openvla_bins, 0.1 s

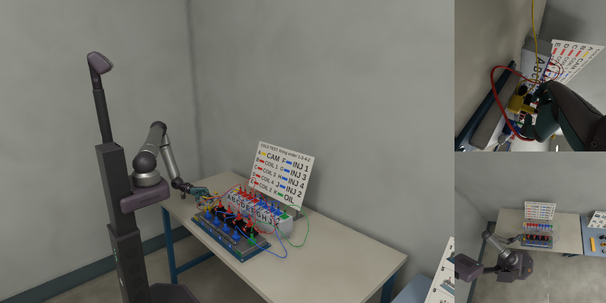R -115 309 1637, 44 62 -64, 89 -21 41, 16, tips 17 25 106, 17 68 108, 6 44 72, -10 41 63, -21 40 58. Base. Camera 903, -4 -95 -32

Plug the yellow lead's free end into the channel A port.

125 120 132 130 128 129 40 128 128 128 128 128 128 128 128 128 128 127 129 128 128 129 128 128 128
